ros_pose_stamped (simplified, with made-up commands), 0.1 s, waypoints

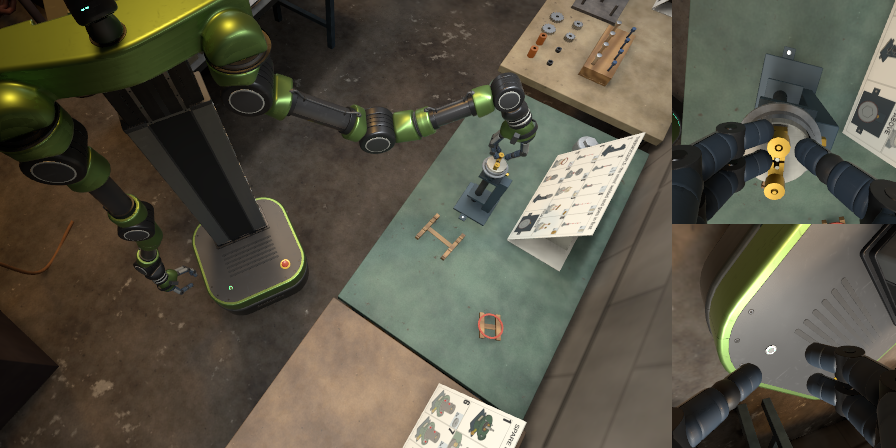R 100 -253 403, -4 54 -84, -72 57 40, 29, tips 0 -24 145, 12 23 147, -12 23 146. L 379 853 1024, 2 0 -100, 78 62 2, 14, tips 0 16 145, 12 -16 147, -12 -15 147. Base. Camera 788 142 2042, -37 15 -92, 41 91 -2
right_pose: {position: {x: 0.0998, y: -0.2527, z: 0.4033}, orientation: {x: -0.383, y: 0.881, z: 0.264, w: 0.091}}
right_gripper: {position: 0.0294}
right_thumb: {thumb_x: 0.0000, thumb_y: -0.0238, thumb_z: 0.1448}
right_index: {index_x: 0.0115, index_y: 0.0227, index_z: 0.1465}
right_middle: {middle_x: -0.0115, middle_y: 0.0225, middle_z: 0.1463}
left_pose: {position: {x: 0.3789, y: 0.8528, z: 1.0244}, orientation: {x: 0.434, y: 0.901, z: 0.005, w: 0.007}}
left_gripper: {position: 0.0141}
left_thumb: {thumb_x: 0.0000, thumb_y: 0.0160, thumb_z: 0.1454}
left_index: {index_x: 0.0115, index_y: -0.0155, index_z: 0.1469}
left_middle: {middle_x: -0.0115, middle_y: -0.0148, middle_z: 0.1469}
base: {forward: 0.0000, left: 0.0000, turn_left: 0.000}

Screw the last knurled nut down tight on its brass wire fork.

right_pose: {position: {x: 0.0995, y: -0.2528, z: 0.4029}, orientation: {x: -0.384, y: 0.880, z: 0.266, w: 0.092}}
right_gripper: {position: 0.0289}
right_index: {index_x: 0.0115, index_y: 0.0228, index_z: 0.1465}
right_middle: {middle_x: -0.0115, middle_y: 0.0226, middle_z: 0.1462}
left_pose: {position: {x: 0.3782, y: 0.8522, z: 1.0231}, orientation: {x: 0.354, y: 0.935, z: 0.000, w: -0.002}}
left_gripper: {position: 0.0043}
left_thumb: {thumb_x: 0.0000, thumb_y: 0.0110, thumb_z: 0.1454}
left_index: {index_x: 0.0115, index_y: -0.0101, index_z: 0.1469}
left_middle: {middle_x: -0.0115, middle_y: -0.0094, middle_z: 0.1469}
base: {forward: 0.0001, left: 0.0000, turn_left: -0.001}
